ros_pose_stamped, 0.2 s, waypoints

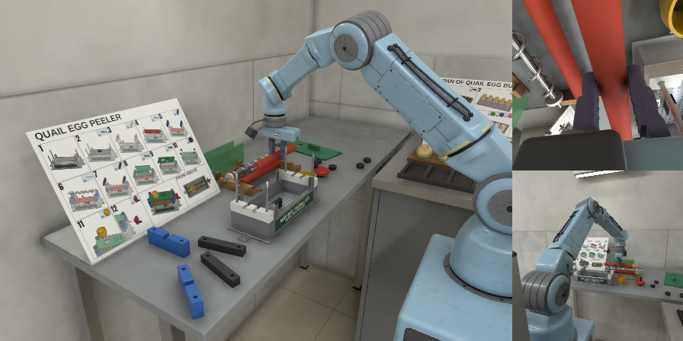R 649 -136 102, 1 -1 -100, -100 1 -1, 25. Base. Camera 109 755 474, 52 -77 -38, -83 -56 0
pose: {position: {x: 0.6485, y: -0.1356, z: 0.1020}, orientation: {x: -0.703, y: 0.712, z: -0.006, w: 0.001}}
gripper: {position: 0.0248}
base: {forward: 0.0000, left: 0.0000, turn_left: 0.000}

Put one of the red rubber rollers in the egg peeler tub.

pose: {position: {x: 0.6183, y: -0.0937, z: 0.1850}, orientation: {x: -0.703, y: 0.711, z: -0.004, w: 0.000}}
gripper: {position: 0.0004}
